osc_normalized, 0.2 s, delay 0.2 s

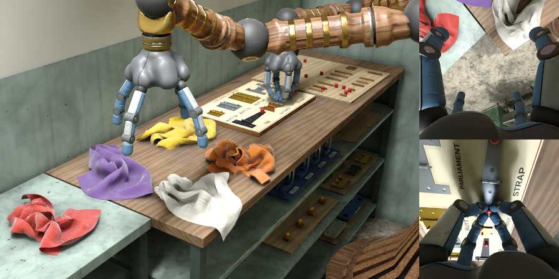R 581 -76 39, 0 0 -100, -69 73 0, 12, tips 0 -16 178, 16 -1 179, 0 15 178, -15 0 178. L 519 800 259, 0 0 -100, 0 -100 0, 195, tips 0 110 179, 110 0 179, 0 -110 179, -110 0 179. Base. Camera -95 1694 746, 43 -79 -43, -87 -49 2

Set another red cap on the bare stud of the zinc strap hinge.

[0.000, 0.000, 0.000, 0.000, 0.000, 0.000, 0.79, 0.000, -0.007, 0.008, 0.011, 0.007, 0.008, 0.000, 0.015, 0.009, -0.011, 0.000, 0.008, 0.000, 0.000, 0.000, 0.000, 0.000, 0.000, -1.00, 0.000, 0.000, 0.000, 0.000, 0.000, 0.000, 0.000, 0.000, 0.000, 0.000, 0.000, 0.000, 0.000, 0.000, 0.000]
